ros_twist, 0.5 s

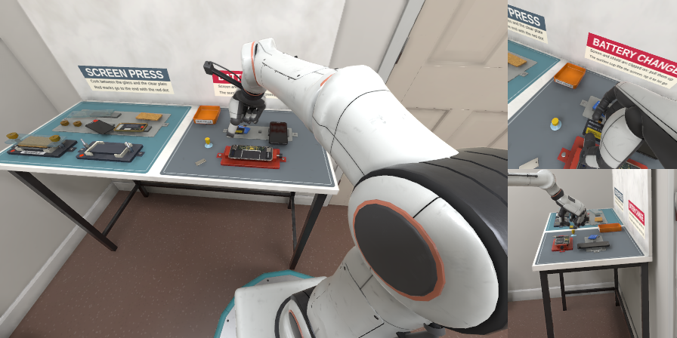R 603 153 69, -4 35 -94, 97 -22 -12, 18, tips 24 39 155, 24 93 156, 9 64 89, -14 62 79, -31 59 72. Camera 21 147 457, 70 -9 -71, -12 -99 0

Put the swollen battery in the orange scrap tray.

twist: {linear: {x: 0.209, y: 0.129, z: 0.000}, angular: {x: -0.02, y: 0.13, z: -0.01}}
gripper: {position: 0.003}
thumb: {thumb_x: 0.002, thumb_y: 0.010, thumb_z: -0.004}
index: {index_x: 0.002, index_y: -0.008, index_z: -0.004}
middle: {middle_x: 0.000, middle_y: 0.000, middle_z: 0.000}
ring: {ring_x: 0.000, ring_y: 0.000, ring_z: 0.000}
little: {little_x: 0.000, little_y: 0.000, little_z: 0.000}
